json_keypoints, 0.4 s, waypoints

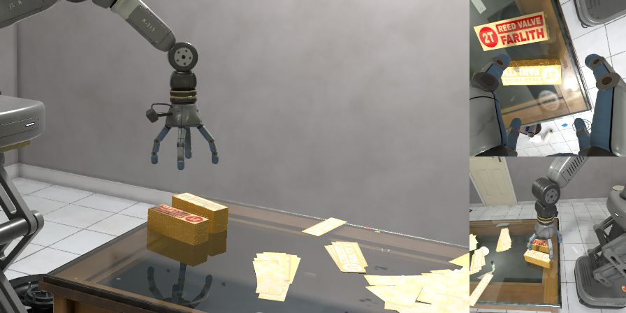R 458 223 140, 9 -3 -100, -36 93 -6, 121, tips 0 -68 123, 67 0 123, 0 67 123, -67 0 123. Camera 1223 -1218 554, -40 89 -24, 91 42 6
{"arm": {"points": [447.8, 227.1, 259.9, 484.2, 157.6, 144.8, 432.8, 289.0, 136.0], "thumb": [0.0, -67.6, 123.2], "index": [67.2, 0.0, 123.3], "middle": [0.0, 67.2, 123.3], "ring": [-67.2, 0.0, 123.3]}}

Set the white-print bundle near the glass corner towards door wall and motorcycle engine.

{"arm": {"points": [492.0, 213.5, 208.9, 536.9, 145.8, 95.9, 475.8, 272.3, 83.7], "thumb": [0.0, -67.0, 123.7], "index": [67.1, 0.0, 123.5], "middle": [0.0, 67.1, 123.6], "ring": [-67.1, 0.0, 123.6]}}
